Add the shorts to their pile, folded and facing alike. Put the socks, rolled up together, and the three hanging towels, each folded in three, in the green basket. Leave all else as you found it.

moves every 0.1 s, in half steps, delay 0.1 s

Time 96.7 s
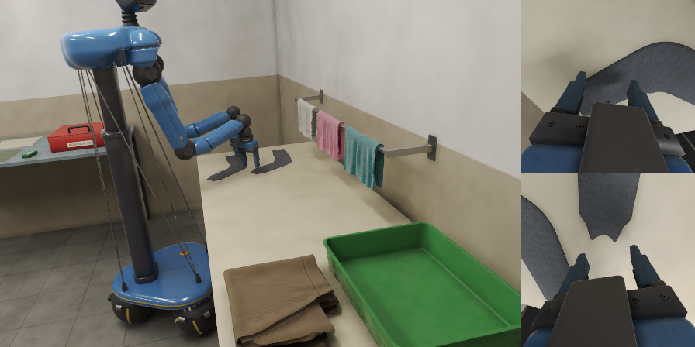C520 R480659706508600503582495442067e410617662 L467659760508600503450507413064e385619753

R520498526500510502496 L561498525502532500500
R520500526500510500500 L562500527502532502500
R520500526500510500500 L562498527502534502497
R520498526502510502500 L561496525502534500500
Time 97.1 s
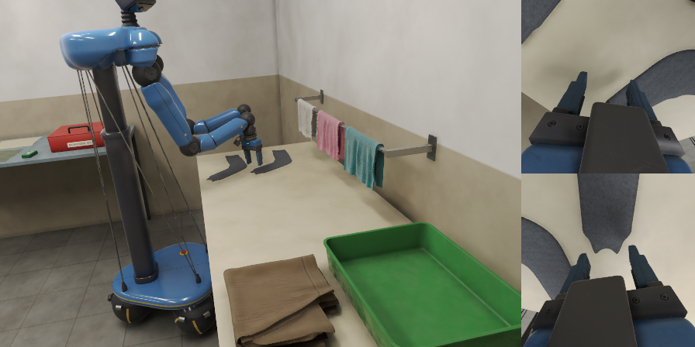C520 R485659712508600502577496436063e415614666 L481659766507600502430506429061e398614756

R520496526502510502497 L559496524502532500500
R518496525500508500500 L559498524502532500500
R520498526500508500500 L561498525502532500500
R520498526500510502500 L560498527502532500500
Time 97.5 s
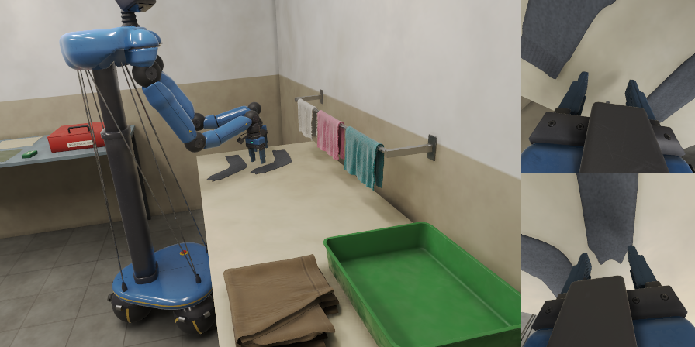C520 R489658718507600502572497431060e421611671 L494658772507600501414506449061e411607759

R520498528500510502500 L560496527502532500496
R520498528500508500500 L561496525502532502500
R520498526500508500496 L561498525502532502495
R520498524500510502500 L559498524502532500500
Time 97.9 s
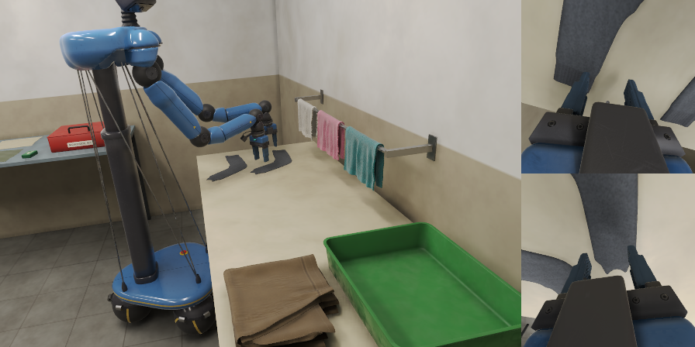C520 R494658724506600501567497426060e426606676 L508658777505600501404505471056e426595763

R518498523500510502500 L555498524502530500500
R509498516 L536498514502520500500
R503498505
hold
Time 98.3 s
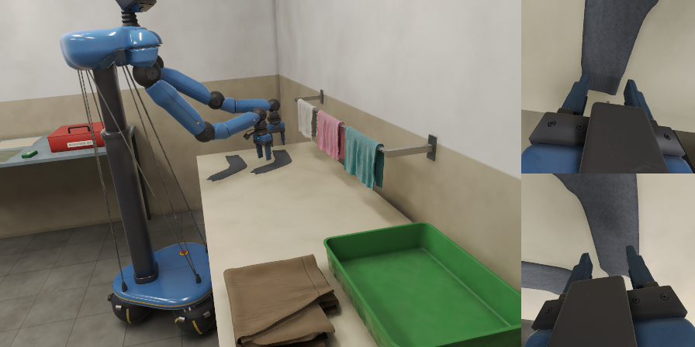C520 R496658727505600501564497423056e429603679 L516658781505600501401505486056e436583765

L496498499
hold
hold
hold
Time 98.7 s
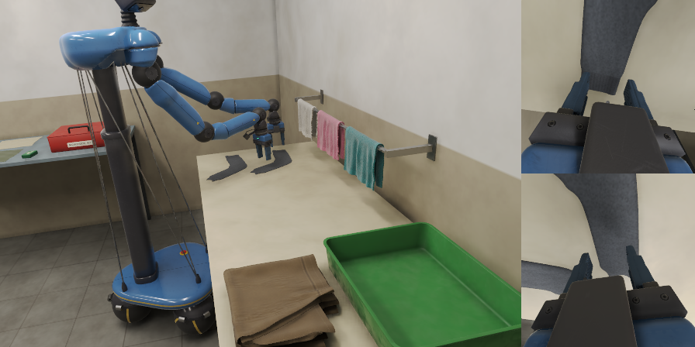C520 R496658727505600501564497423056e429603679 L515658781505600501401505486056e435584765

hold
hold
R494500499 L494498497 B502500500
R488500498 L490500496 B505500500
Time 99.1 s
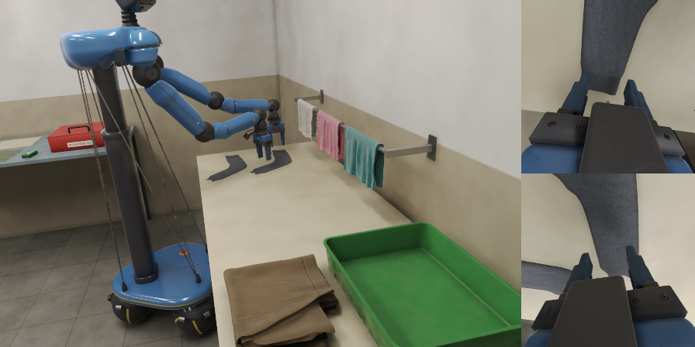C520 R496658727505600501564497423056e429604679 L515658780505600501401505486056e435585765

R484500497 L486500498 B508500500
R482500497 L480502497 B510500500
R479500494 L476502496 B512500500
R475500494 L475500494 B513500500
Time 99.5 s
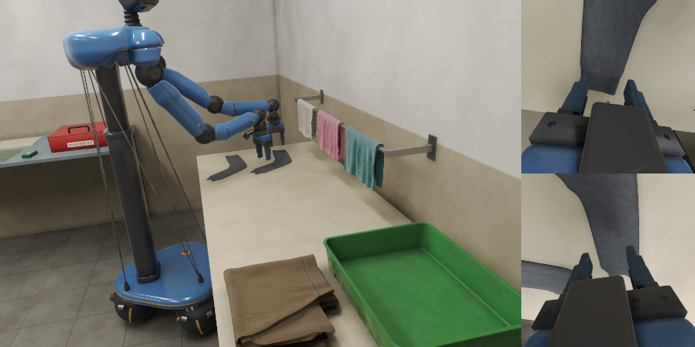C520 R496658727505600501564497423056e430606678 L515658781505600501401505486056e434591765

R475500494 L475500494 B513500500
R477500494 L477500494 B512500500
R480500497 L482498497 B510500500
R486500498 L486498498 B507500500
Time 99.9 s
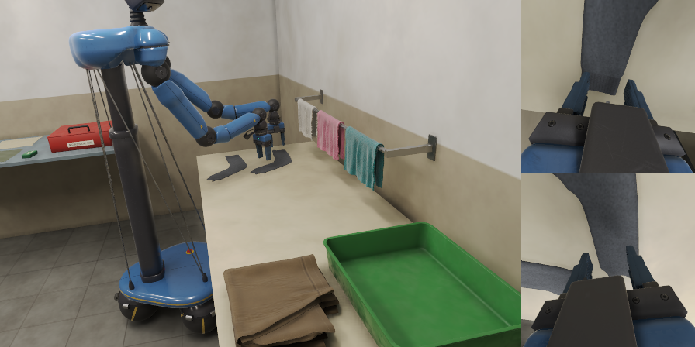C520 R496658727505600501564497423056e431609677 L516658781505600501401505486056e434596765

R492500499 L492500499
hold
hold
hold
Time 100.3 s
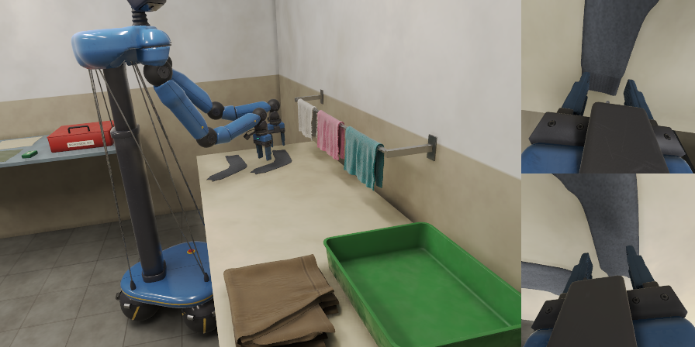C520 R496658727505600501564497423056e431609677 L515658781505600501401505486056e434597765

hold
hold
R505514495500500502500 L505514493500500502500
R506526491499500504500 L509526485499500504500
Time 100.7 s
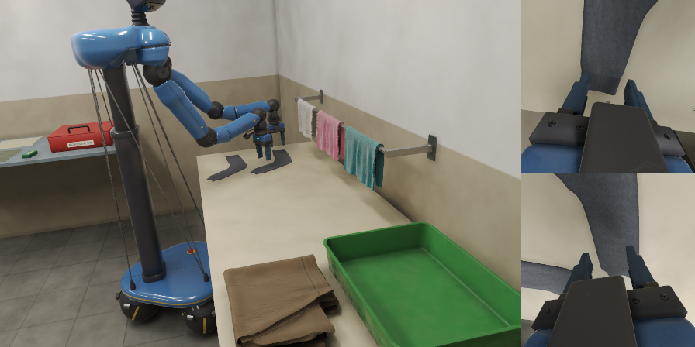C520 R496659727504600501564498423056e432609677 L516659780504600501401504486056e435597765

R508532489499500504500 L511532482499500504500
R508532487499500504500 L513532482499500504500
R508532487499500504500 L513532482499502504500
R506528491499500504500 L513528484499502504500
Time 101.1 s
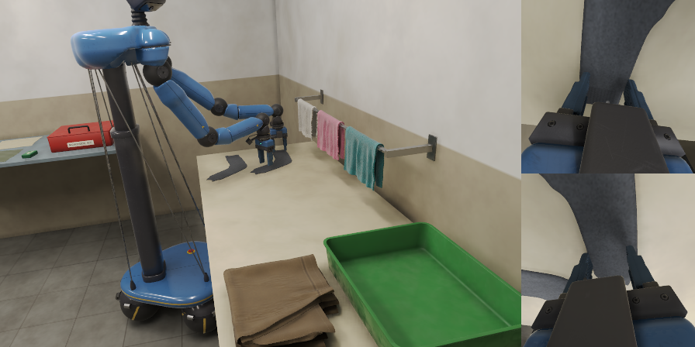C520 R498666724501600500564499423056e434609676 L519666776501600500401501487056e441590764

R503518494 L506516489
hold
hold
hold
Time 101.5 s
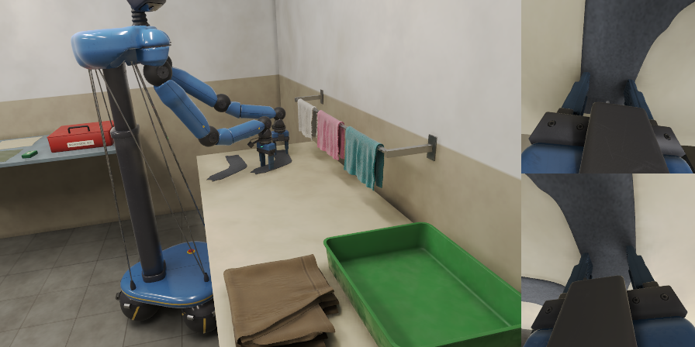C520 R499669723500600500564500423056e434608676 L519668775500600500401500487056e444587764

hold
hold
L500502500
R500504500 L500504500
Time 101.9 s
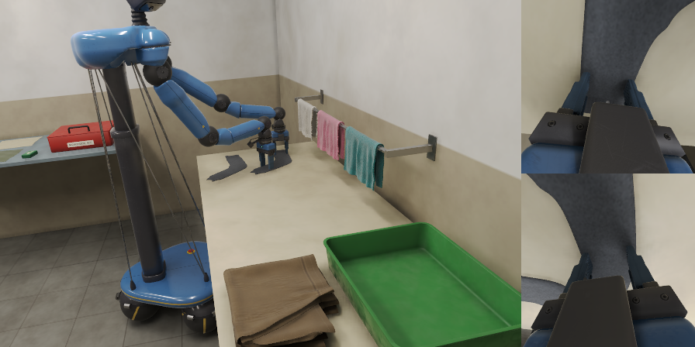C520 R499669723500600500564500423056e434608676 L519669775500600500401500487056e444587764

R500506500 L500504500
R500506500 L500504500
R500506500 L500506500
R500506500 L500506500
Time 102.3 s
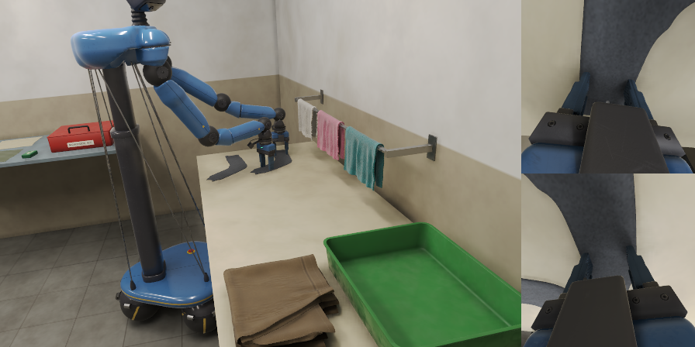C520 R499670724500600500564500423056e434608676 L519670775500600500401500487056e444586764

R500506500 L500506500
L500506500
R500506500500500500490 L500508500500500500490
R500506500500500500490 L500508500500500500490
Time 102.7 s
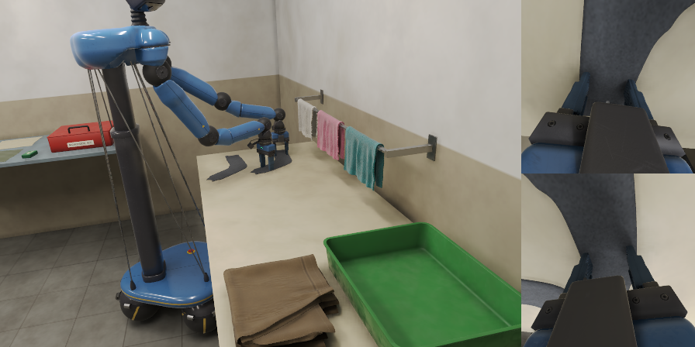C520 R499670724500600500564500423056e434608676 L520670775500600500401500487056e445585764

R500506500500500502490 L500508500500500500490
L498506500500500500490
R500506500500500500496
L498508500
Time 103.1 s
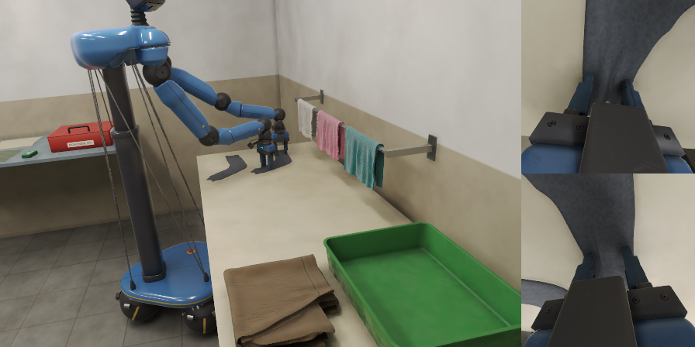C520 R499670724500600500564500423046e434608676 L520670775500600500401500487042e445586764

hold
R500508498
hold
hold
R500508500500500502490 L500508502500500502490
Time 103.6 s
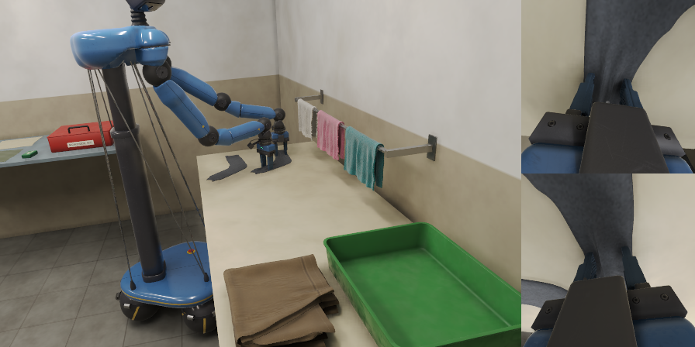C520 R499670724500600500564500423043e434608676 L520670775500600500401500487042e445586764

R500508500500500502490 L500508502500500502490
R500508498500500500497 L498508500500500500490
L498508500500500500490
hold
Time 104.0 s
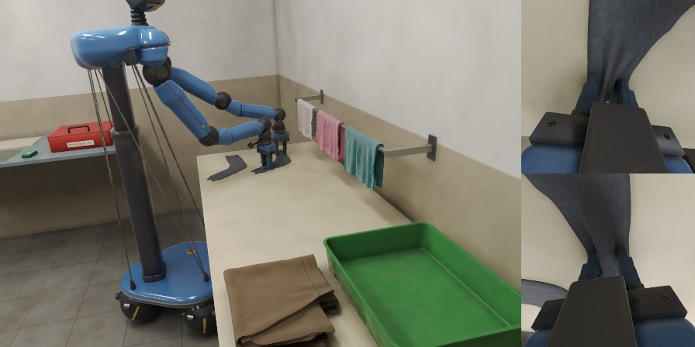C520 R499670724500600501564500423033e434608676 L520670775500600500401500487033e445585764

hold
R498506500 L498510500500500500497
hold
L498508502
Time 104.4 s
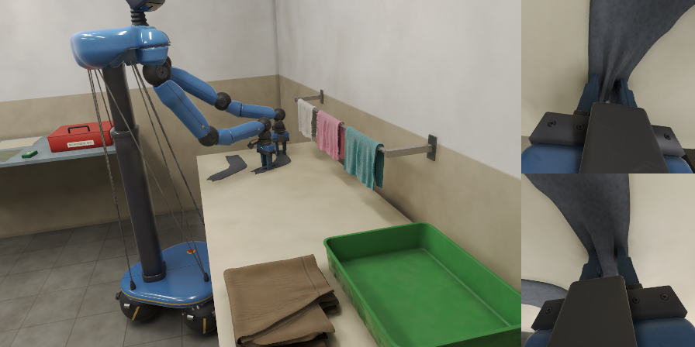C520 R499670724500600501564500423030e434608676 L520670775501600500401501487030e445586764

R500508500
R500508500498500502490 L498508500500500502490
R500508498500500502490 L498508500500500502490
R500508498500500500490 L498508500500500500497
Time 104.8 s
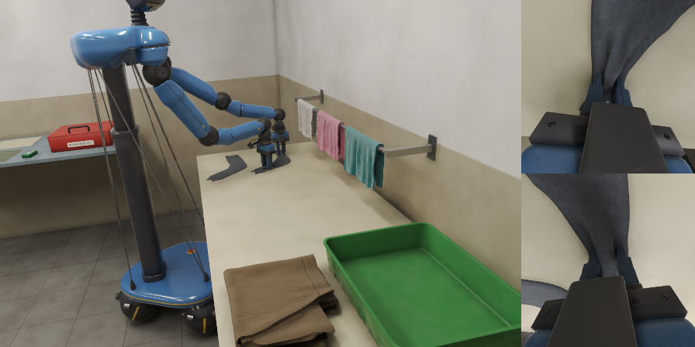C520 R499670724500600500564500423028e435608676 L520670775500600500401500487020e445585764

R498506500500500500490
R498506500 L498508500500500500497
L498508502500500502497
R500508500500500502497
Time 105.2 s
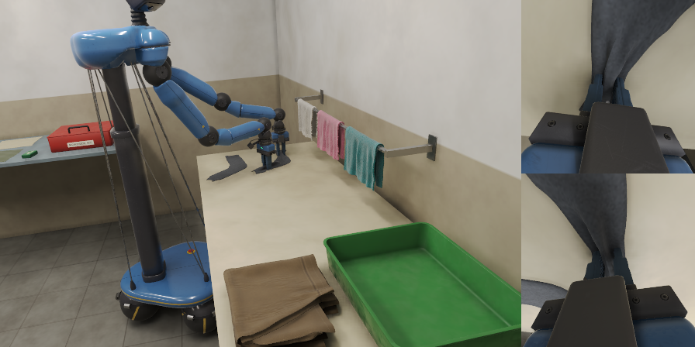C520 R499670724500600500564500423018e434608676 L520670775500600500401500487020e445585764

L498508500500500500497
R500506500
hold
hold
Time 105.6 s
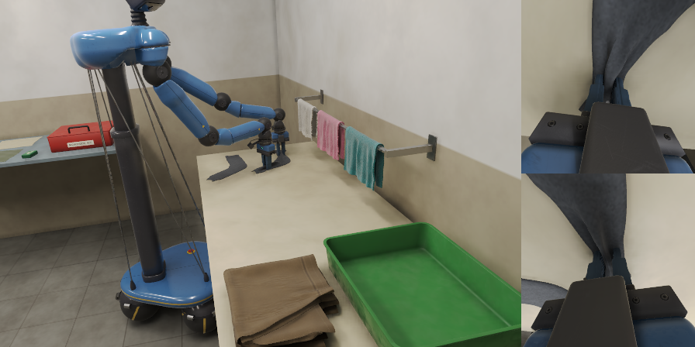C520 R499670724500600500564500423017e435608676 L520670775501600500401501487017e445586764

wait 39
R500508500500500500491 L498510500500500502491
R500506500500500500491 L498508500500500502491
R500506500500500500491 L498508502500500500491
R500508500500500500493
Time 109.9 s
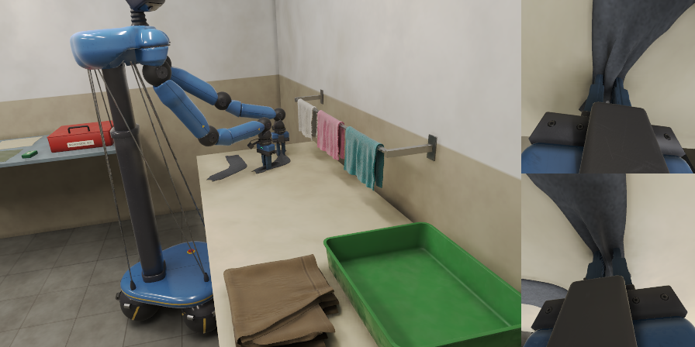C520 R499670724500600500564500423008e434608676 L520670775500600500401500487017e445586764

L498510500500500502493
R498506498 L498508500
hold
R500508500498500502495
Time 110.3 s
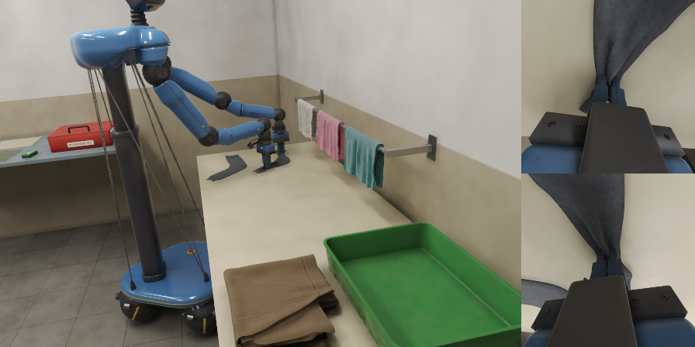C520 R499670724501600501564500423007e434608676 L520670775500600500401500487006e445585764

hold
hold
L498510500
hold
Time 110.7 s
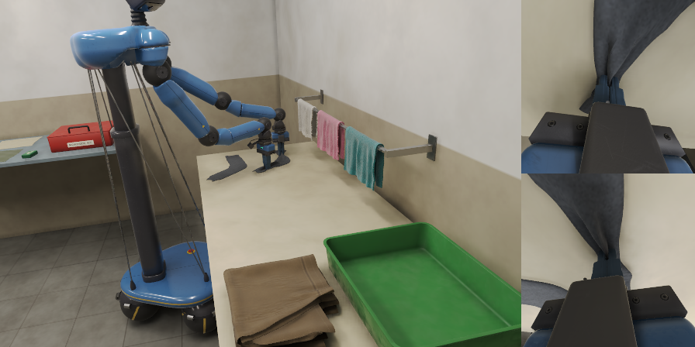C520 R499670724500600500564500423004e434608677 L520670775500600500401500487005e446584764

hold
L498508500
hold
hold
hold
R500506498
hold
hold
R500508500
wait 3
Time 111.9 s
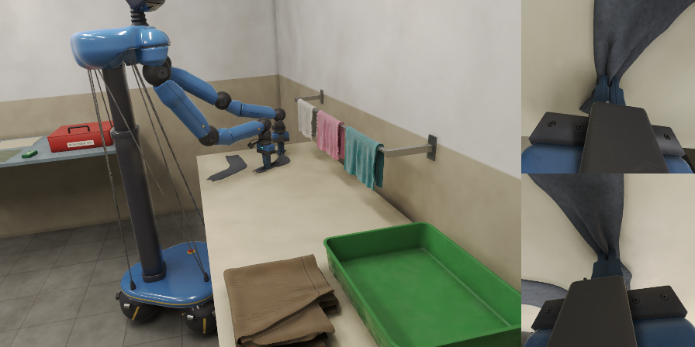C520 R499670724500600500564500423004e435608677 L520670775500600500401500487005e446584764

hold
L498510500
hold
L496508499
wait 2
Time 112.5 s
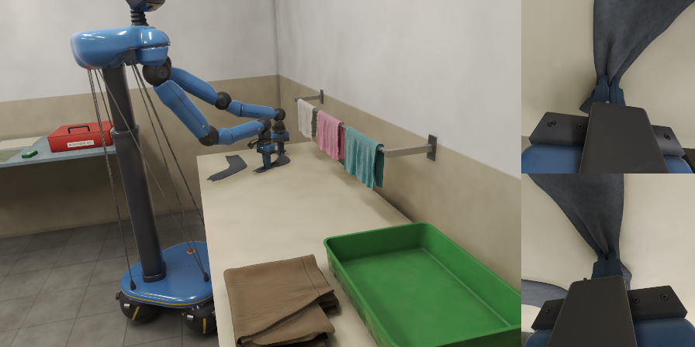C520 R499670724500600500564500423004e435608677 L520670775500600500401500487005e445585764

L498510500
hold
hold
L498508500
hold
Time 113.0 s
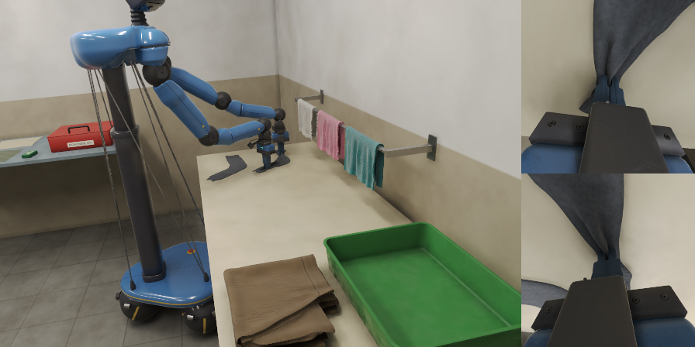C520 R499670724500600500564500423004e435608677 L520670775500600500401500487005e445585764

hold
L498510500
hold
hold
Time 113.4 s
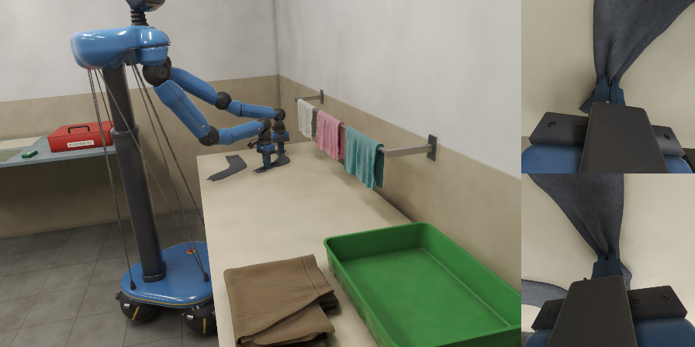C520 R499670724500600500564500423004e435608677 L520670775500600500401500487005e446585764

L498508500
hold
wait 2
L498510500
hold
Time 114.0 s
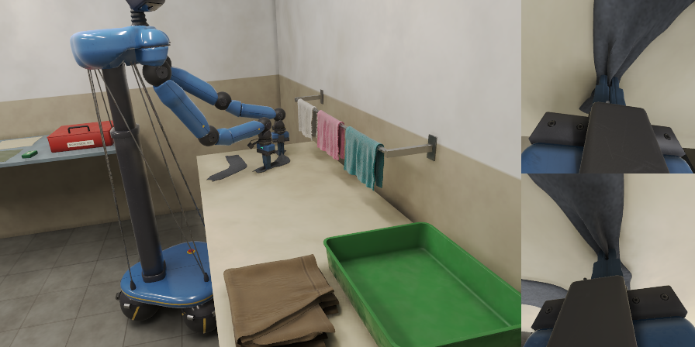C520 R499670724500600500564500423004e435608677 L520670775500600500401500487005e446585764

hold
L498508500
hold
hold
L498510500
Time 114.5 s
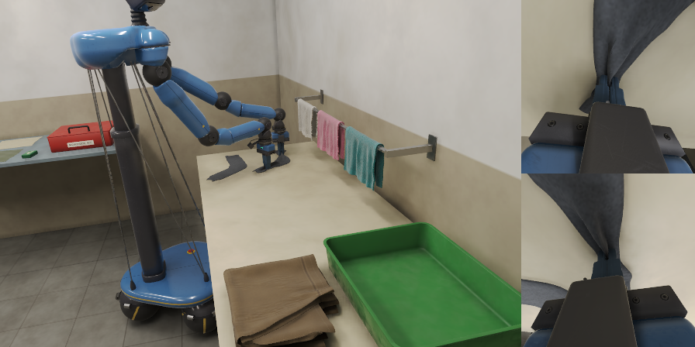C520 R499670724500600500564500423004e435608677 L520670775500600500401500487005e445585764

hold
hold
L498508500
hold
hold
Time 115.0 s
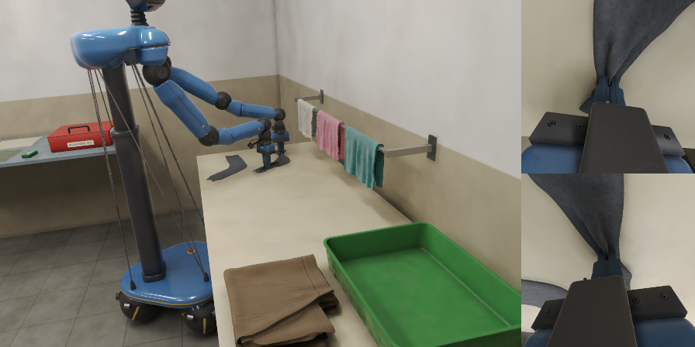C520 R499670724500600500564500423004e435608677 L520670775500600500401500487005e445585764

R496486497500500498500 L496486499500500498500
R492464497 L492466499501500496500
R489458496503500496500 L486458498501500496500
R485462495 L482462497501498496500
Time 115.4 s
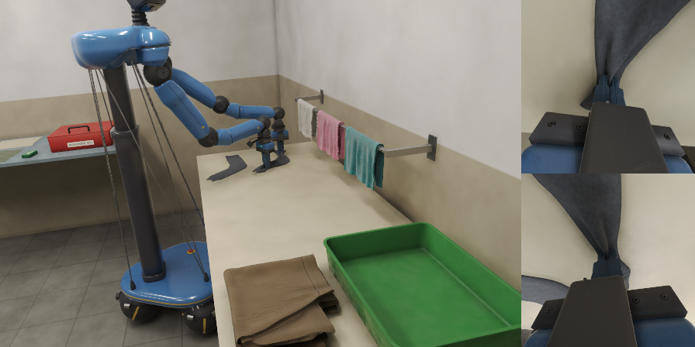C520 R498665723502600500564499423004e432610675 L519666775502600500401502487005e439593763

R481474495500498498500 L478474496
R479486494498496498500 L474486496500496498500
R475492494498494500500 L470492495500494500500
R469492493500494500500 L465492494500494500500
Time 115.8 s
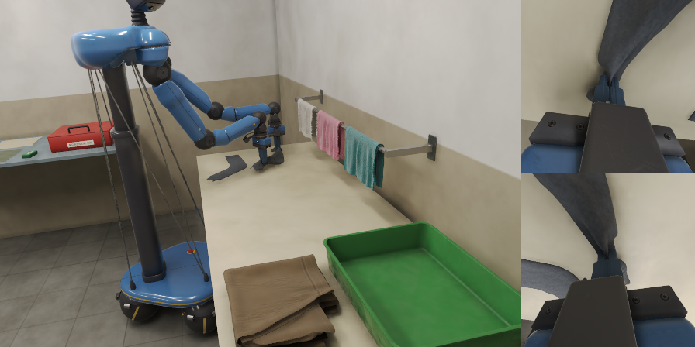C520 R494660722504600501566498424004e428612673 L514661774504600501401504484005e431600762

R463492490500494500500 L459492493500494500500
R459494489500494500500 L451492491500494500500
R455494488500494500500 L445492490500494500500
R449494487500494500500 L441494490500494500500
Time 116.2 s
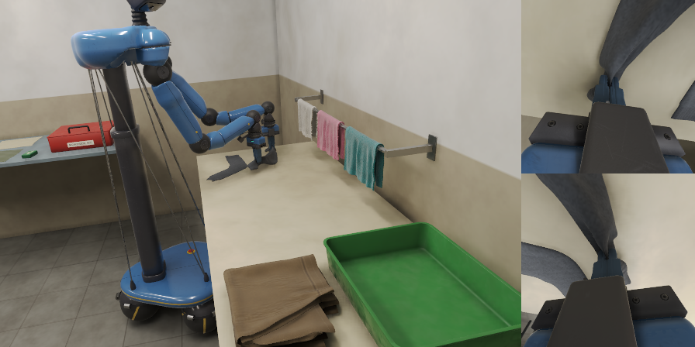C520 R485659720504600501569498427004e421615669 L504659772504600501402504480005e421608760

R446494486500494500500 L437496489500494500500
R442496486500496500500 L431498488500494500500
R436498483498494500500 L423498487500496500500
R432498482498494500500 L419496488500496500500
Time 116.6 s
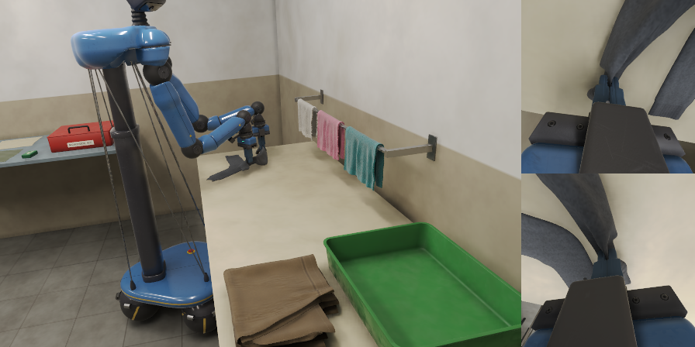C520 R473658717504600501572498430004e412619663 L489658770504600501403505476005e407615758

R428498483500494500500 L413498487500494500500
R424498481500494500500 L409500484498494500500
R420498480500494500500 L403500483498494500500
R422500480500494500500 L407498484500494500500
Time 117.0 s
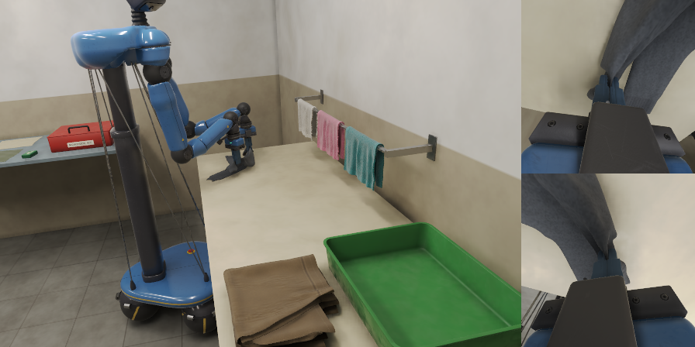C520 R457657713505600501575497433004e401621654 L470657767505600501404505472005e388620756

R451500488 L443500490
R485500495 L482500497
hold
hold
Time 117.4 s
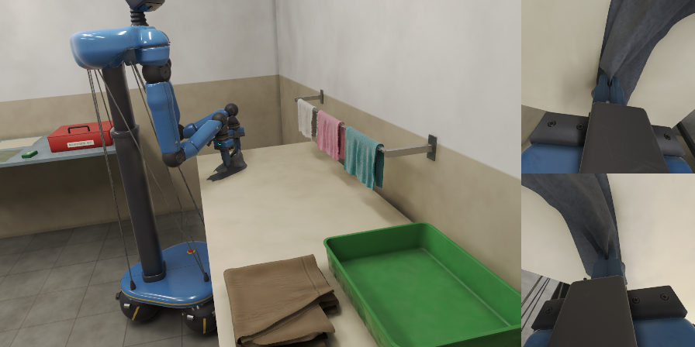C520 R448657711505600501576497435004e398622650 L459657765506600501405506470005e381621755

hold
hold
R496498499
R496500501 L498500500
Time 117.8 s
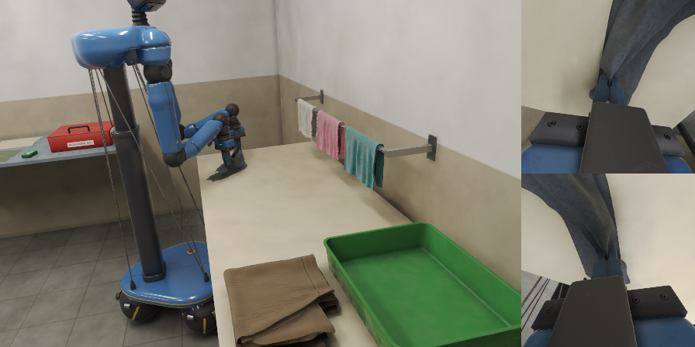C520 R448657711505600501576497435004e398622651 L460657765505600501405505470005e381621755

hold
L500500500
hold
hold
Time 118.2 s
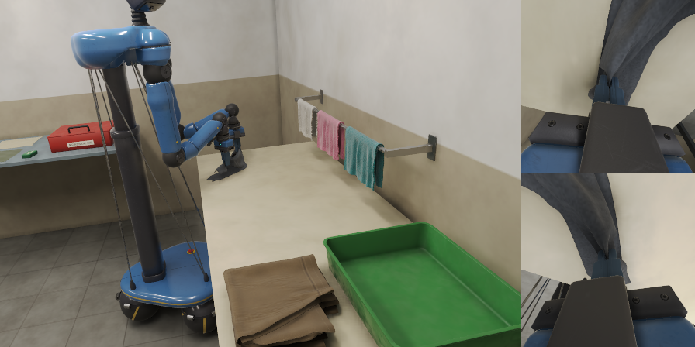C520 R448657711505600501576497435004e398622650 L460657765505600501405505470005e381621755

hold
hold
hold
hold
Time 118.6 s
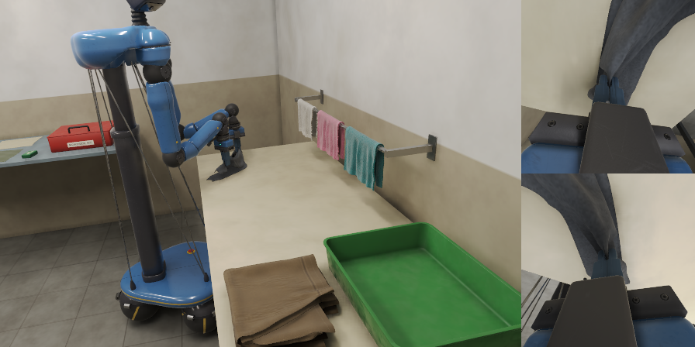C520 R448657711505600501576497435004e398622650 L460657765505600501405505470005e381621755

hold
hold
hold
hold
